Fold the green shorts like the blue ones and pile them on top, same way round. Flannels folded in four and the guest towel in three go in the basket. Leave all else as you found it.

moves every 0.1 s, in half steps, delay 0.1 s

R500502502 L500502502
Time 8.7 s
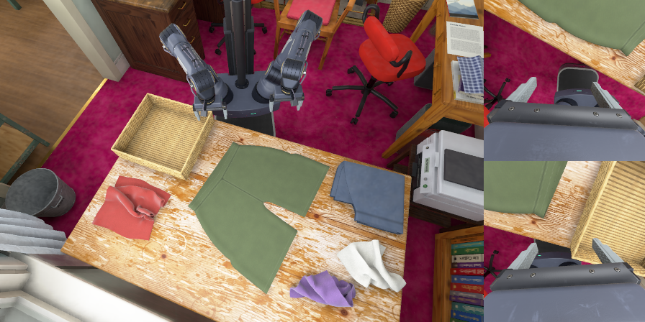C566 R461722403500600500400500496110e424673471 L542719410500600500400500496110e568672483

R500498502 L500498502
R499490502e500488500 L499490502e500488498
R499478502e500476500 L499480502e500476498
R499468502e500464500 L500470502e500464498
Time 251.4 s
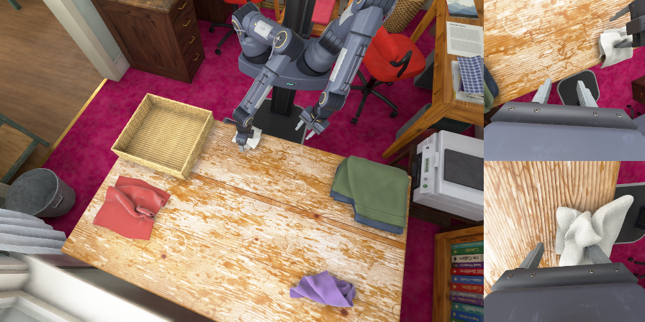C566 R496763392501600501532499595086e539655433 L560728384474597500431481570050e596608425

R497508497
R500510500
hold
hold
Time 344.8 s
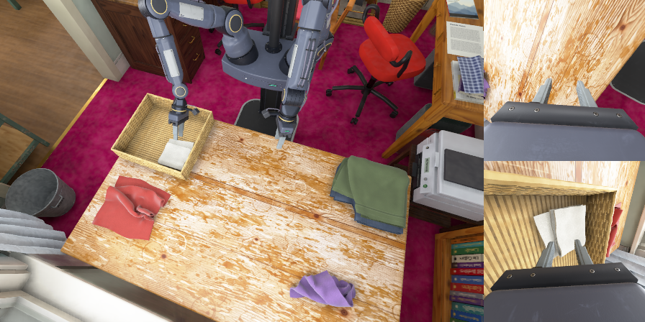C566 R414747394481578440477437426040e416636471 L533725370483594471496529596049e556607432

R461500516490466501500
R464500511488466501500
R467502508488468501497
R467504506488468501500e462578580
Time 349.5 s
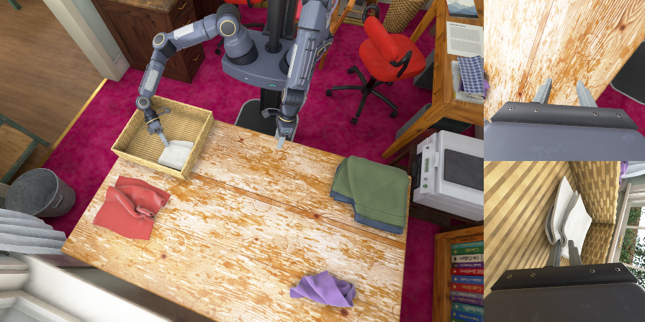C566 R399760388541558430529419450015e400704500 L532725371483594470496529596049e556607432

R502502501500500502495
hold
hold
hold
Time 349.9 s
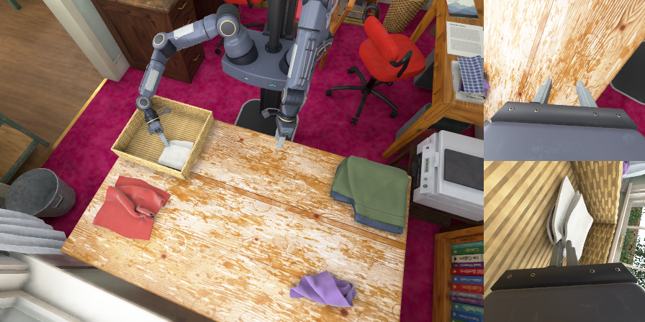C566 R399760388541559430530419450006e400704500 L532725371483594470496529596049e556607432

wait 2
R501494504
R501488506500498500490
R502484508
R502484508500498500500
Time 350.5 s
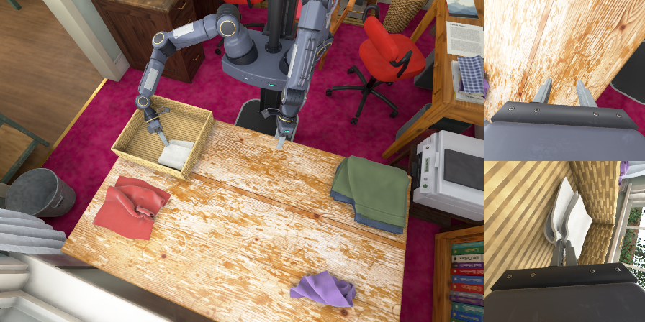C566 R399758389541559430530419450004e400702501 L532725371483594470496529596049e556607432

R502488508
R502490510500498500500
R502492510500496500500
R501492510500496500500
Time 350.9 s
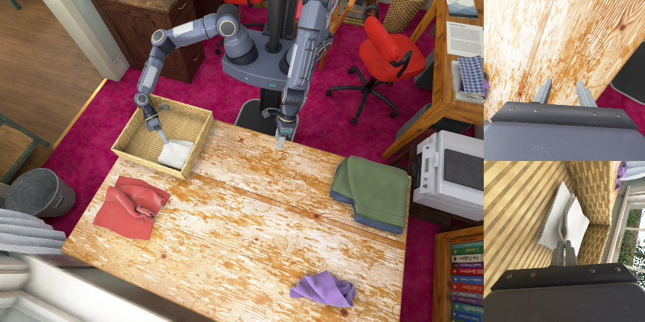C566 R399756391542559431531419450004e400701502 L532725371483594470496529596049e556607432

R502492510500496500500
R503492512500494500500
R505494513500492500500
R505496513500492500500
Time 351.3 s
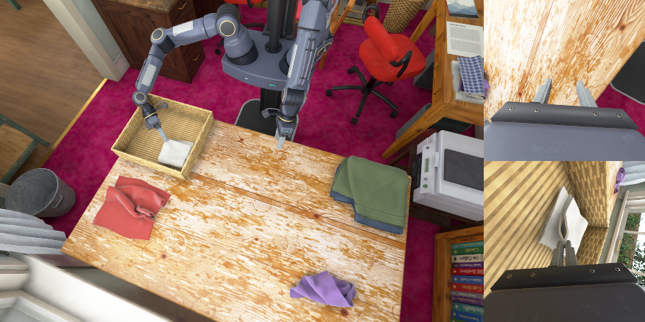C566 R399754393545559433533419451004e399700503 L532725371483594470496529596049e556607432

R505498513500494500500e501506504
R503498514500494500500e503512505
R502500510e500504502
R501500504498498500500
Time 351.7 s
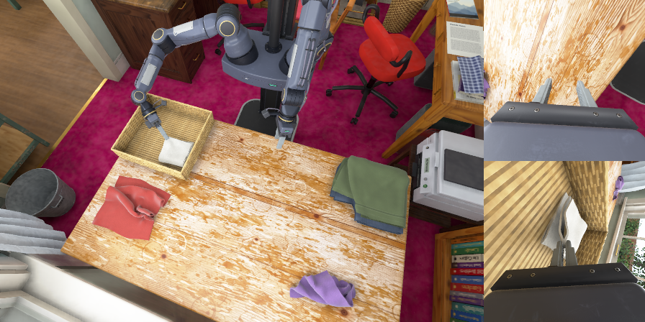C566 R400754395548559435535419452004e400701504 L532725371483594470496529596049e556607432

R502500501
hold
R502500501
R503504503500498500500
R504506507500496500500e504512499
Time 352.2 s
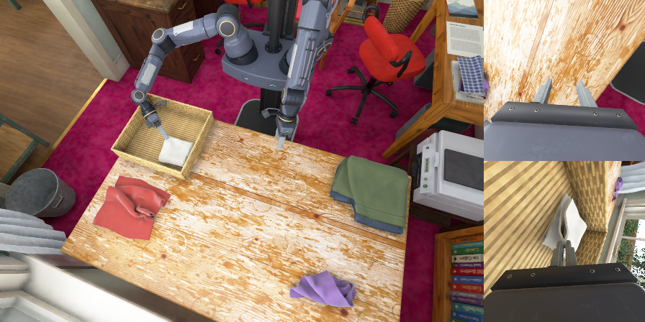C566 R400754396548559435535419453004e400701504 L532725371483594470496529596049e556607432

R504508507500496500500e506520500
R504510507500496500500e506522500
R505510505e506520500
R505510503e506516499
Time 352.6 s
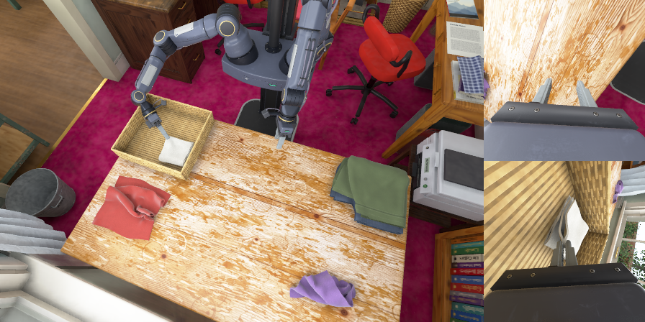C566 R400755397550559436536419454004e401705505 L532725371483594470496529596049e556607432

R503512503500498502500e505514497
R502512501e505514497
R502512501e505516497
R502512501e506514499
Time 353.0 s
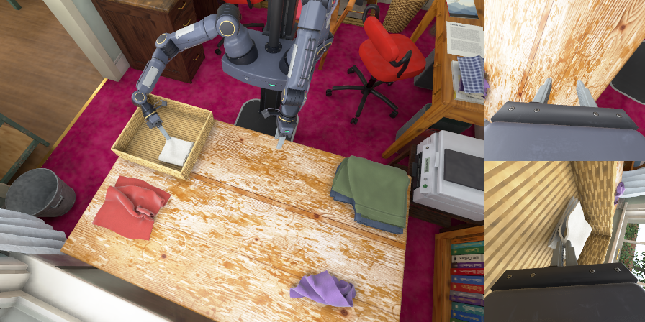C566 R400758397551559437537419454004e402709504 L532725371483594470496529596049e556607432

R502508501
hold
hold
R505494497500500500518
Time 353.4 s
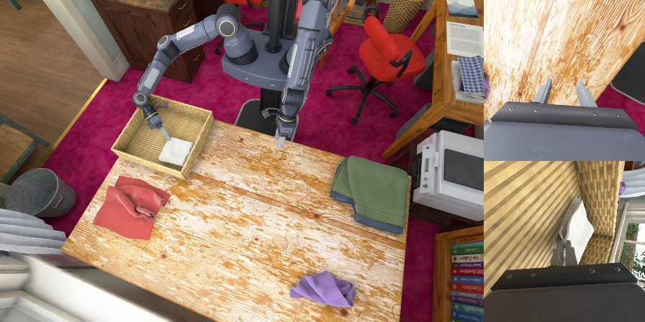C566 R400759397550559437537419454004e403711504 L532725371483594470496529596049e556607432

R507488494
R507490494
R504498499498500500500
hold
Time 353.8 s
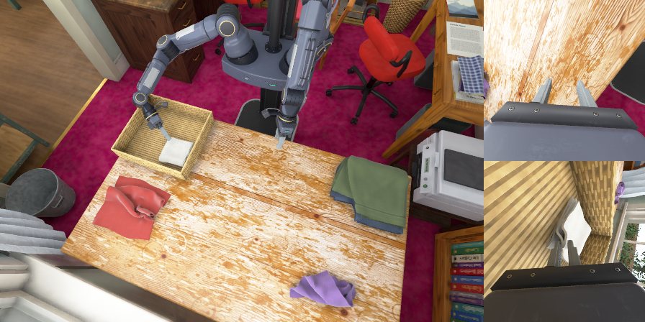C566 R401758396550559437536419453020e403710504 L532725371483594470496529596049e556607432

hold
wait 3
R499500504
R494498508500502500500
R490498511
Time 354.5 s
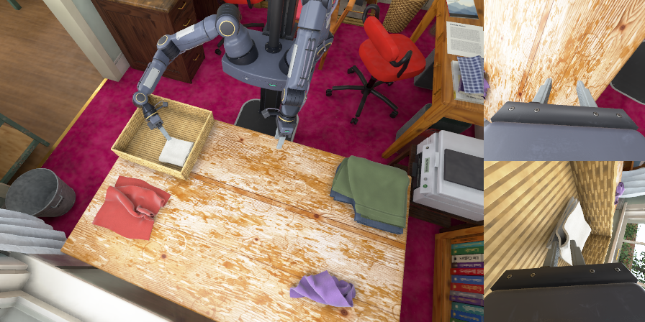C566 R401758397551559437536419454022e403710504 L532725371483594470496529596049e556607432

R493498512500502500503
R491498515
R490496517500504502505
R488494517500506502500
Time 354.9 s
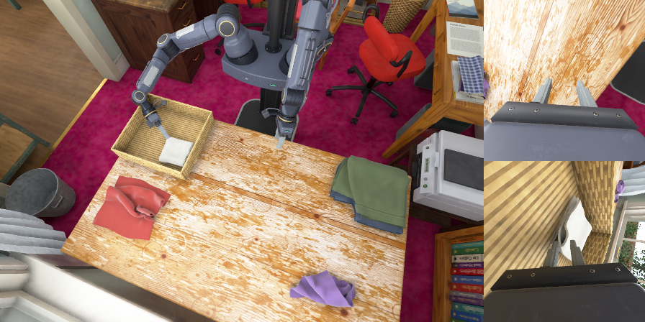C566 R399757399550559436536419453022e402710506 L532725371483594470496529596049e556607432

R490490517500506500500
R493482512502510501500
R498476509505516503505
R501466506507520504500
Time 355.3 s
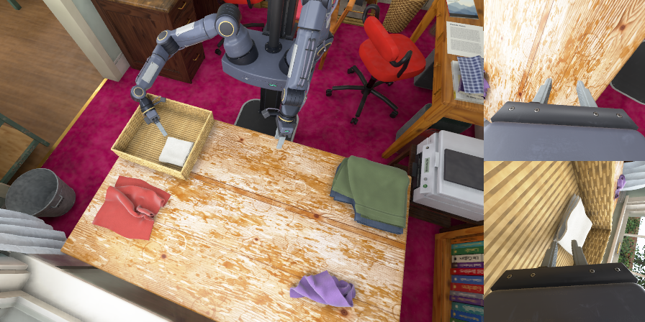C566 R396755402546560434534420451027e402707511 L532725371483594470496529596049e556607432

R503456503510520506500
R505452503510520506500
R507452502507520504503e491442521
R507454502509522504500
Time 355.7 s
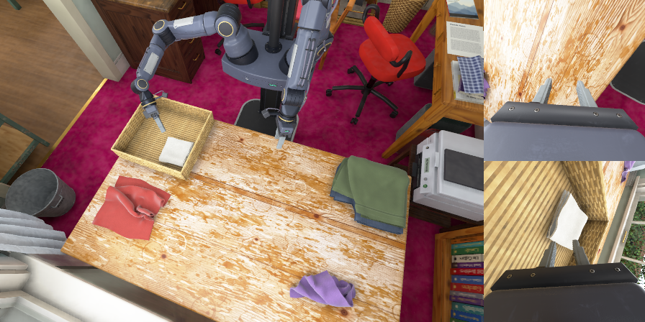C566 R396746403533565432529424441032e399697517 L532725371483594470496529596049e556607432

R509458502511524503500
R513460503513524501500
R515460502515526500504
R517460502515526502500
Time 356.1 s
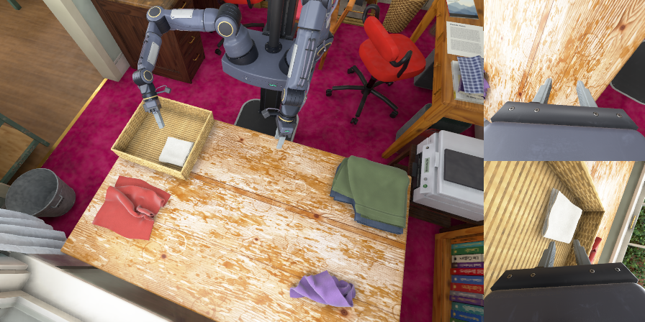C566 R398737403520571433519430431035e398681519 L532725371483594470496529596049e556607432

R519462501515526502500
R521462501515526500500
R525460500513524501504
R527462501513524503500e523416467
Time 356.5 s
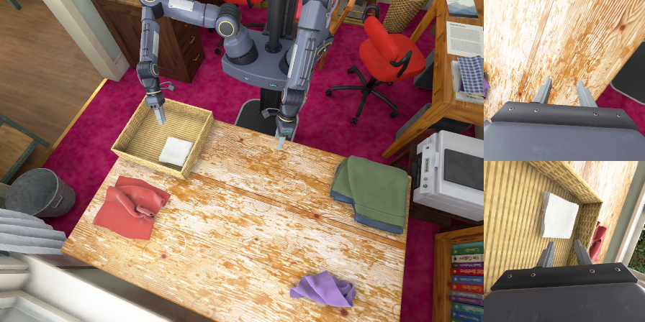C566 R401729403507579439505438421039e399660514 L532725370483594470496529596049e556607432

R529462501515526502500
R531464500515526500500
R531464500515524500500
R521480501509514502500
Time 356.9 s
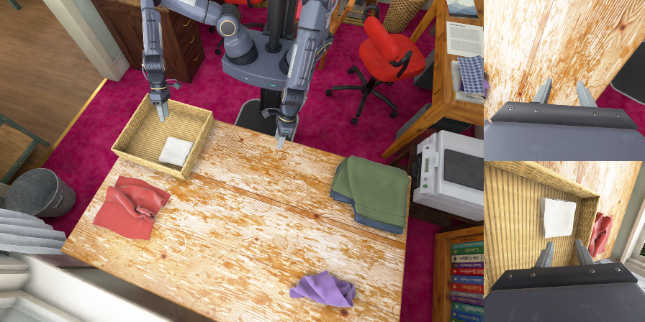C566 R407721403495585447491447416043e405642507 L532725371483594470496529596049e556607432

R510492499
hold
hold
R510502491502514493503 L495502495502490501500
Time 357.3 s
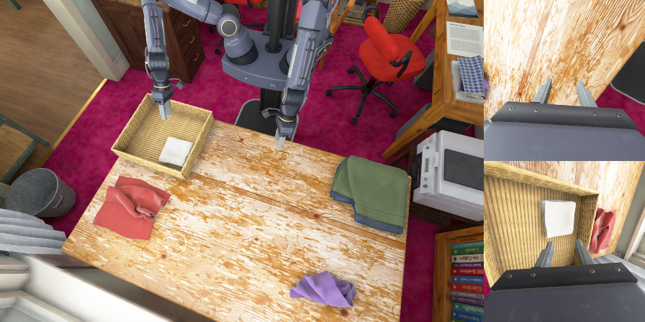C566 R410718403492587451486450414043e407637504 L532725371483594470496529596049e556607432

R518502481505526488500 L487504489506480500500
R522502474507530488500 L482504484506478500500
R523502476507530488504 L482504484506478500500
R523500476507530488500 L482504486506476500500
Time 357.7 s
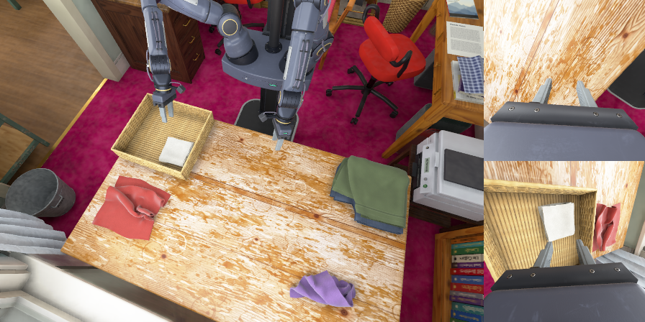C566 R412718400490589455470455416046e408637498 L530725368486595472486526595049e549609432

R525500475507530486500 L484504487506476500500
R525502477507530488500 L483504488507478502500
R525502477505530488500e504508460 L484504485507478502500
R527502477505530488500 L484502485506478500500
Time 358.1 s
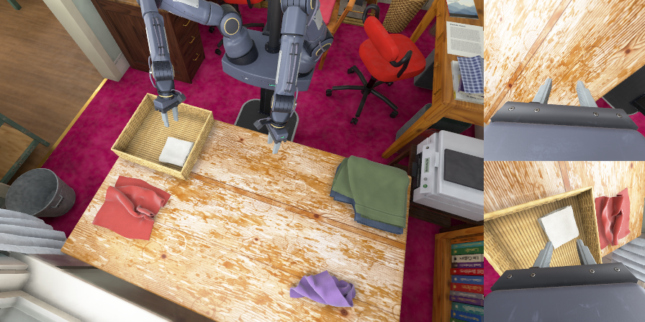C566 R417718394490592463448463423047e410636488 L526726365490596475469521593049e541612432

R525502477507530488503 L482502486506478500500
R527502477507528488500 L483504488508476500500
R529504476507530486500 L484504485508476500500
R529502476507530486500 L482504486507476502500
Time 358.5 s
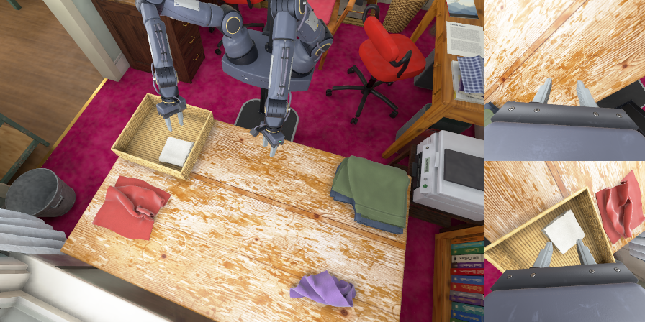C566 R423719388491595470427474437050e412639477 L521726361495598480451515586049e532618432

R527502477507530488500 L482504486507478502500
R527502477506532490500 L482504486506478500500
R529504476506534492500 L482502486506476500500
R530506478509534494500 L483502488506478500500
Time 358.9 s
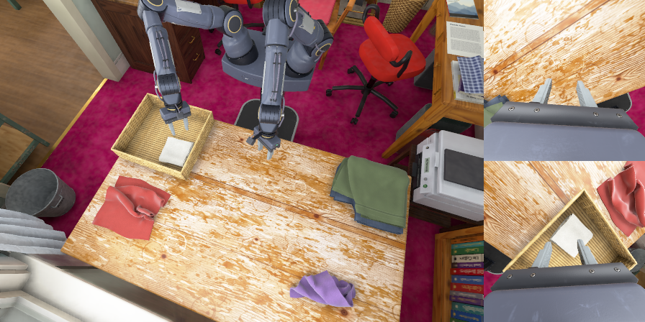C566 R428719384494597476414483452050e414640471 L517727358497599483439511579049e528622430

R530506478509534494500e519514454 L483504488506478500500
R529510476507534494500e517518454 L482504486507476502500
R529512476507534494500 L482504486507476502500e481530488
R531512478507534494500 L482504486506478500500
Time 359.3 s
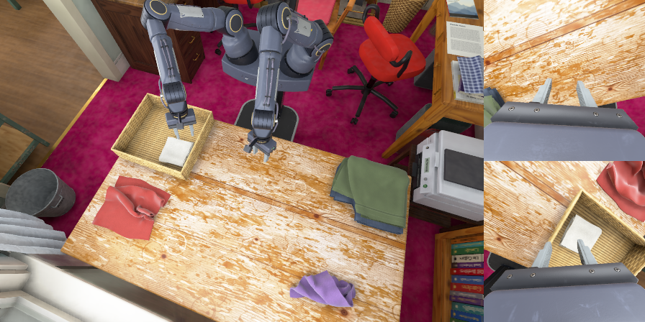C566 R433721379494598484404489474050e418642461 L513727355499599488426507567049e524627428

R533514477507536494500 L480504486506478500500
R530514478507534494500 L482502486507478502500
R533516477508534492500 L483502488507476502500
R533516477508536492500 L482502486506476500500
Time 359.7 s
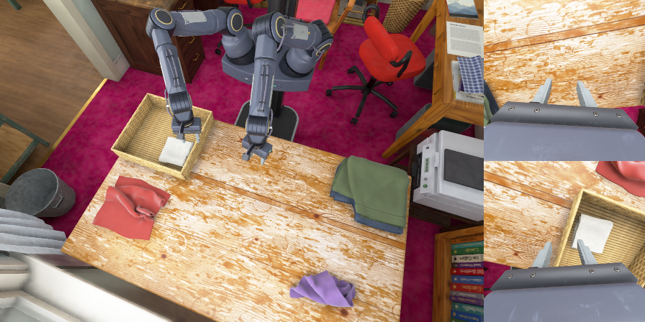C566 R440723374495599491400495499050e423645452 L509727352500600493416504554049e521634425

R534516479507534494500 L482504486506478500500
R534516479507534494500 L482504486508478500500
R534516479507532494500 L483502488507478502500
R521510486505520497500 L490502494504486501500
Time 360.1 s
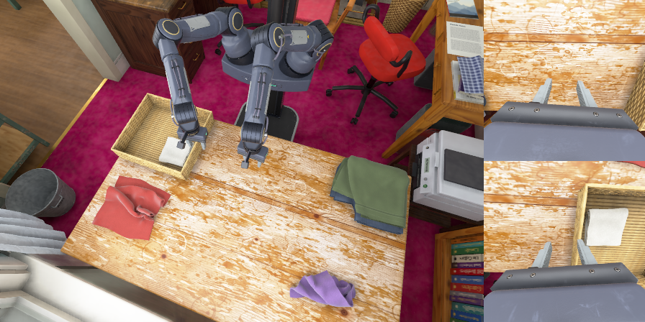C566 R447727369499600498403499525050e430650444 L504728349501600498408501539049e520640421

hold
hold
R501502504 L500502502
hold
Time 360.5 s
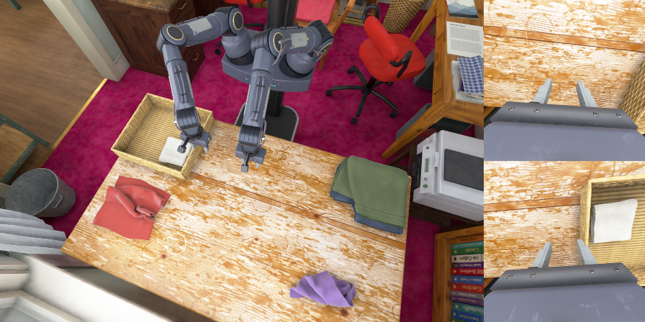C566 R449728367500600500406500533050e432651441 L503728348500600500406500533049e520642420

B502494500
R502500501 L502500501 B507485500
B512473500
B516463499
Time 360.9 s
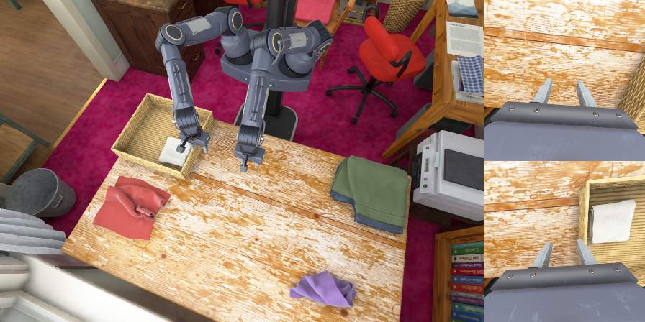C566 R445728366500600500406500533050e426652441 L499728347500600500406500534049e514642419

B520454500
B523448500
B525443500
B527439499
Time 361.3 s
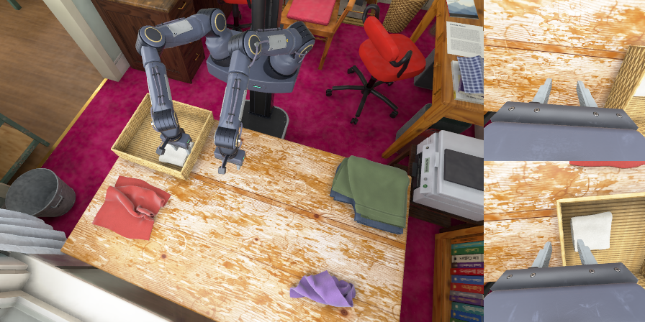C566 R426728365500600500406500533050e409652439 L480728346500600500406500534049e497642418

B527438499
B526439499
B524444499
B522451500
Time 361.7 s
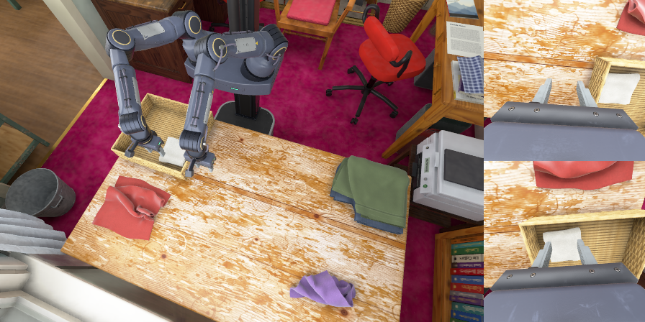C566 R398728363500600500406500533050e381652438 L451728344500600500406500534049e469642416

B519457500
B514467500
B509478499
B505489500
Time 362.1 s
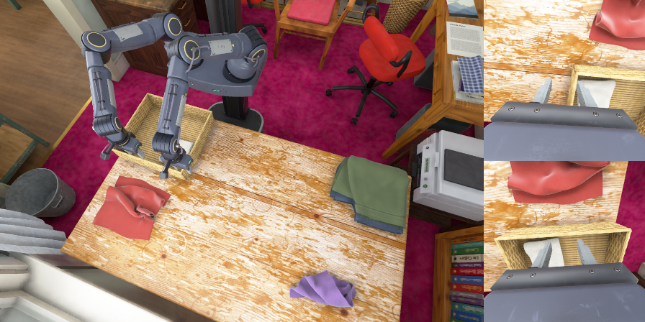C566 R377728362501600500406500533050e361651436 L431728343501600500406500534049e449642415

hold
B500499500
hold
B501497500
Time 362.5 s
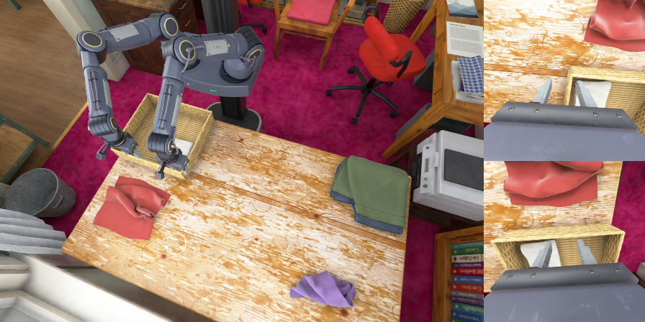C566 R375728362500600500406500533050e358651436 L429728343500600500406500534049e446642414

B502496500
B502495500
B502495500
B503494500
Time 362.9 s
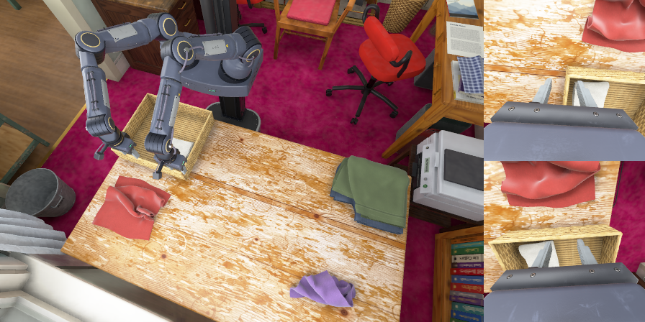C566 R373728362500600500406500534050e356652436 L426728343500600500406500534049e444642414

B503494500
B503493500
B503492500
B504492500
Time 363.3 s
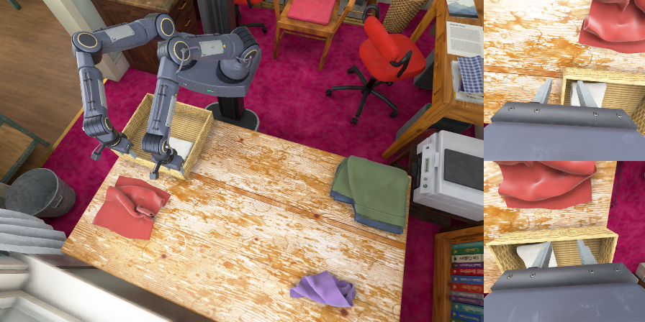C566 R370728362500600500406500534050e353652436 L424728342500600500406500534049e441642414

B504491500
B504491500
B504490500
B505490500
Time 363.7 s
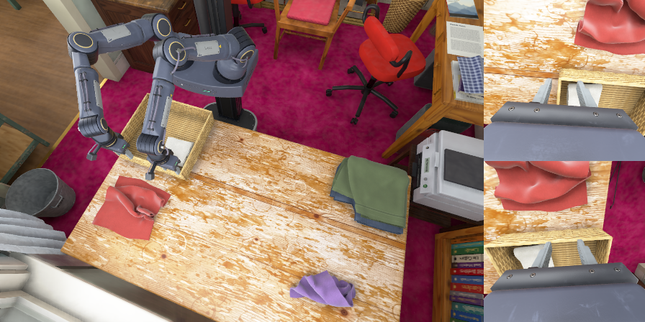C566 R366728361500600500406500533050e349651436 L420728342500600500406500534049e437642414

B505490500
B504490500
B504490500
B504490500
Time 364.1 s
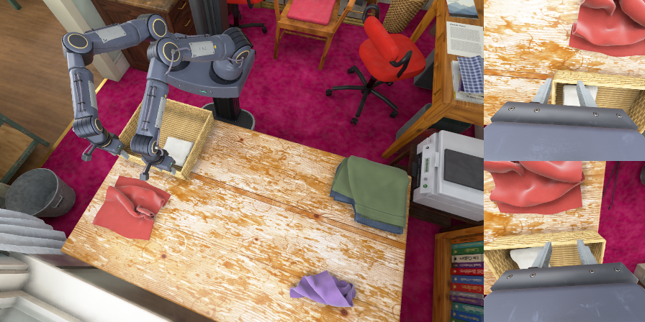C566 R361728361500600500406500534050e345651435 L415728342500600500406500534049e432642413

B504490499
B504490499
B505490500
B504491500
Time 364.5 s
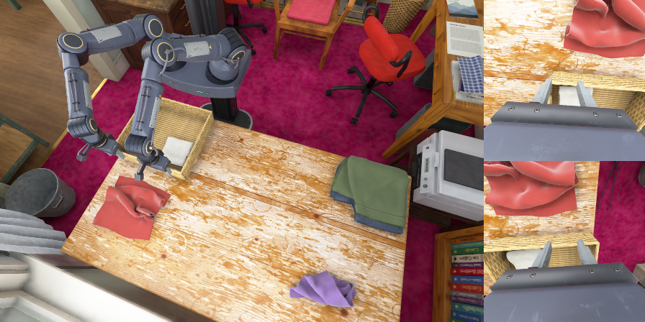C566 R356728361500600500406500534050e340651435 L410728342500600500406500534049e428642413

B504491500
B504492500
B503493500
B503493500
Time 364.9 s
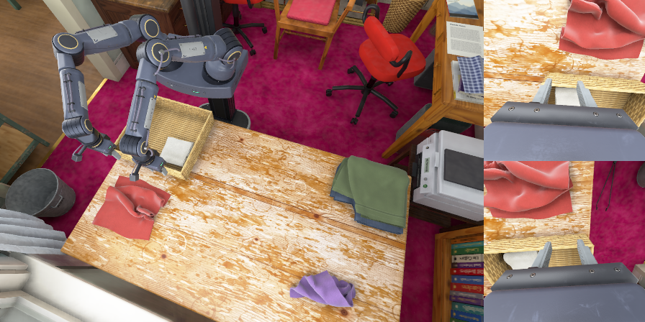C566 R352728361500600500406500534050e336651435 L406728341500600500406500534049e423642413

B503494500
B502495500
B502495500
B502496500
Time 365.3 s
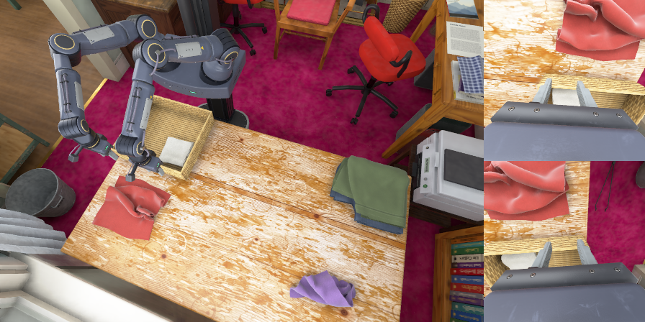C566 R349728360500600500406500534050e333651435 L403728341500600500406500534049e421642413

B501497500
B501498500
hold
hold
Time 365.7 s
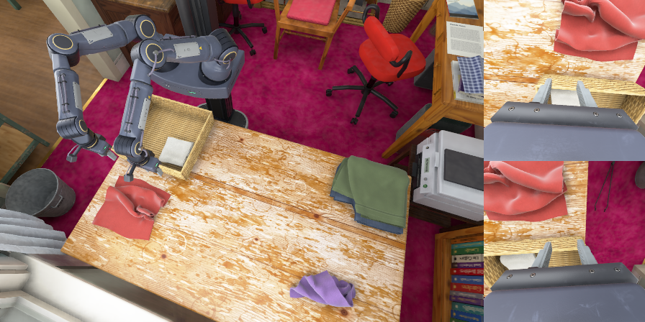C566 R348728360500600500406500534050e331651435 L402728341500600500406500534049e419642413

hold
hold
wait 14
R502500501500498500500 L502502501500502500500
R502502500500484500500 L504502499500516500500
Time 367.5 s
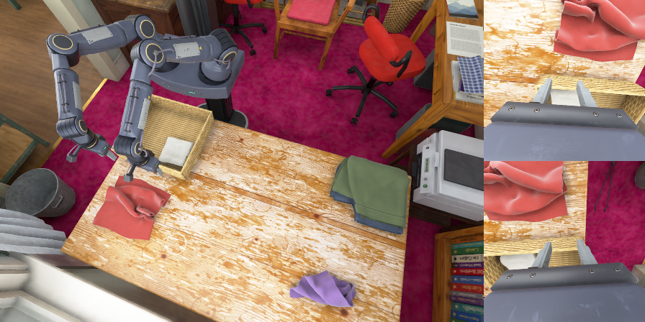C566 R348728360500600500406500534050e331651435 L402728341500600500406500534049e419642412

R501504498500470500500 L507504494500530500500
R500506498500462500500 L506506492500536500500
R500508498500462500500 L507508494500536500500
R500510498500462500500 L507510494500538500500
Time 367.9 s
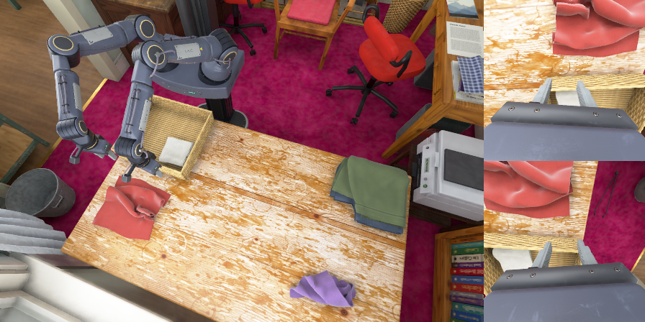C566 R348728360500600500401500516050e331653434 L402729340500600500414500550049e420642411

R501512498500462500497 L507512494500538500500
R501516498500464500500 L505514495500538500500
R501518498498464500500 L505516495498536500500
R500518498498462500500e497520495 L505520495499536502500
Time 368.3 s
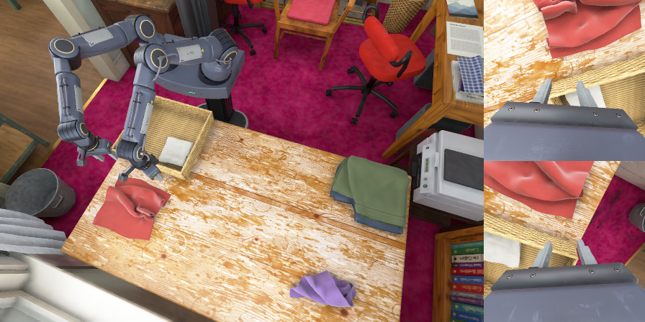C566 R348731359500600501401501485047e331656433 L403731338501600500433500575049e423643408

R500520498500462500500 L505522495500538502500
R499524496500462502500 L505522495500538500500e503516487
R501524496500462500500 L505524495500538500500
R501524498500462500500 L503524495500536500500
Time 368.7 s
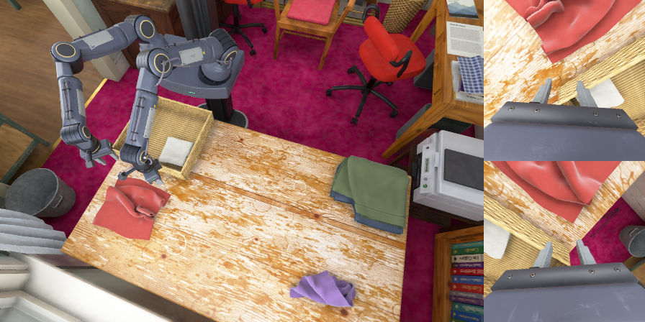C566 R347735358500600500408500461047e331659432 L404735336500600500453500588049e424645406

R500526498500462500500 L503526495500536500497
R499528496500462500500 L503528495500538500500
R499528496500464500500 L503528495498538500500
R500528498498462500500 L503530495498536500500
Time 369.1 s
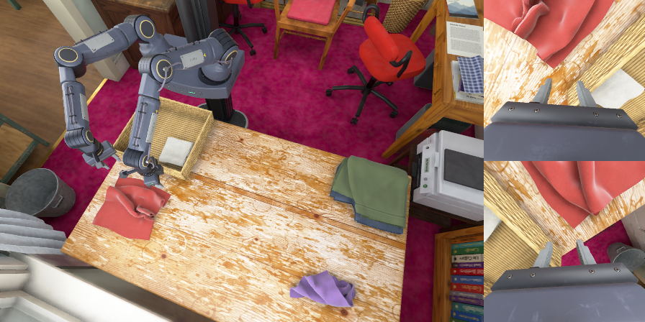C566 R347741356500600501425501434047e331664430 L404741335500600500483500598046e426649402

R501530498498462500500e500526494 L503530497500536500500
R499528496500462500500e502530493 L501528496500538500500
R499530496500464500500 L501530496500536500500
R500534498499468502500 L501534496498532500500
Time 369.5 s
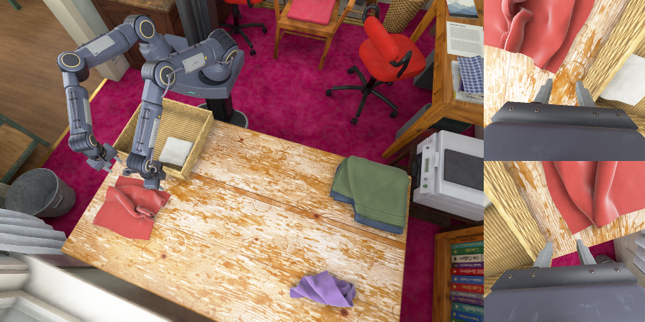C566 R347747356500600500443500418047e331668430 L405746334500600500507500600046e427652400

R501540498499472502500 L501540498498526500500
R501546496498476500500 L501546496496524501500
R499552496498478500500 L499552496496524501500
R497550497496478501500 L499550496499522502500e498538492
